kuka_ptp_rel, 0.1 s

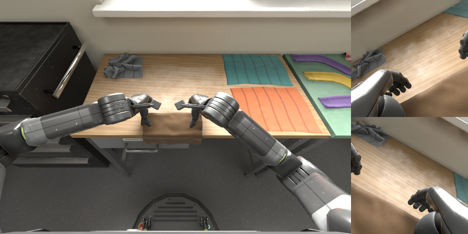R joints 35 25 -46 120 17 -88 59, 453 -62 830, 3 21 -98, 100 0 3, 76, tips 15 1 125, 21 92 126, 4 92 125, -12 93 122, -28 94 107. L joints 59 45 -74 122 29 -73 80, 456 102 830, 4 -21 -98, -100 0 -4, 72, tips 15 -3 125, 21 -90 125, 4 -91 125, -13 -90 122, -27 -89 109. Torso joints 260. Base. Head 0 52. Camera 100 1 1337, 56 0 -83, 0 -100 0

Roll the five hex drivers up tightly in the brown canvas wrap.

R: PTP_REL {A1 -0.04, A2 0.07, A3 0.05, A4 -0.10, A5 0.04, A6 0.16, A7 -0.06}
R: GRIP(76.0)
L: PTP_REL {A1 -0.09, A2 -0.25, A3 -0.05, A4 -0.41, A5 -0.15, A6 0.17, A7 -0.06}
L: GRIP(72.3)
